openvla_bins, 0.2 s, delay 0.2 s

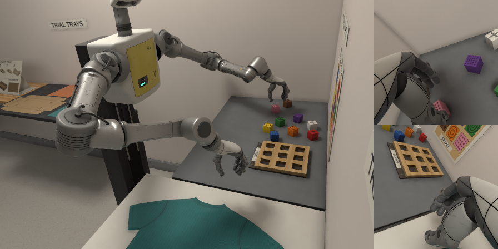R 150 162 978, 9 87 48, 96 -21 20, 38, tips 14 24 134, 25 78 136, 7 78 136, -11 79 131. L 505 -142 1529, 13 87 47, -99 16 -3, 54, tips 13 -16 134, 25 -86 135, 7 -86 135, -12 -86 131. Base. Camera 1528, -11 -88 -47

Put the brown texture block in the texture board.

128 128 128 128 128 128 94 128 128 128 128 128 128 128 128 128 128 128 128 149 119 148 127 117 122 133 128 128 128 128 128 128 128 128 128 128 128 128 128 128 128
